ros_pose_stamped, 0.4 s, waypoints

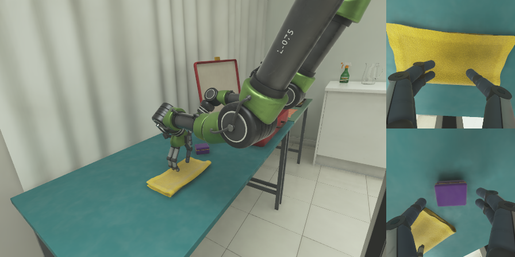R 627 -206 64, 0 0 -100, -67 -74 0, 96, tips 0 -57 146, 12 56 147, -12 56 147. L 575 27 59, 1 0 -100, -3 -100 0, 59, tips 0 39 146, 12 -37 147, -12 -37 146. Base. Camera 86 604 473, 56 -76 -33, -82 -58 -4
right_pose: {position: {x: 0.6272, y: -0.2061, z: 0.0640}, orientation: {x: 0.933, y: -0.360, z: 0.001, w: 0.001}}
right_gripper: {position: 0.0959}
right_thumb: {thumb_x: 0.0000, thumb_y: -0.0570, thumb_z: 0.1459}
right_index: {index_x: 0.0115, index_y: 0.0562, index_z: 0.1469}
right_middle: {middle_x: -0.0115, middle_y: 0.0559, middle_z: 0.1466}
left_pose: {position: {x: 0.5752, y: 0.0268, z: 0.0586}, orientation: {x: -1.000, y: 0.016, z: -0.007, w: 0.001}}
left_gripper: {position: 0.0590}
left_thumb: {thumb_x: 0.0000, thumb_y: 0.0387, thumb_z: 0.1455}
left_index: {index_x: 0.0115, index_y: -0.0374, index_z: 0.1465}
left_middle: {middle_x: -0.0115, middle_y: -0.0374, middle_z: 0.1464}
base: {forward: 0.0000, left: 0.0000, turn_left: 0.000}

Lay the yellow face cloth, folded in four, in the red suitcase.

right_pose: {position: {x: 0.6279, y: -0.2053, z: 0.0253}, orientation: {x: 0.928, y: -0.372, z: -0.001, w: 0.002}}
right_gripper: {position: 0.0963}
right_thumb: {thumb_x: 0.0000, thumb_y: -0.0573, thumb_z: 0.1459}
right_index: {index_x: 0.0115, index_y: 0.0565, index_z: 0.1469}
right_middle: {middle_x: -0.0115, middle_y: 0.0557, middle_z: 0.1472}
left_pose: {position: {x: 0.5747, y: 0.0268, z: 0.0288}, orientation: {x: -1.000, y: 0.008, z: 0.000, w: 0.003}}
left_gripper: {position: 0.0595}
left_thumb: {thumb_x: 0.0000, thumb_y: 0.0385, thumb_z: 0.1454}
left_index: {index_x: 0.0115, index_y: -0.0381, index_z: 0.1464}
left_middle: {middle_x: -0.0115, middle_y: -0.0381, middle_z: 0.1464}
base: {forward: 0.0000, left: -0.0001, turn_left: 0.000}
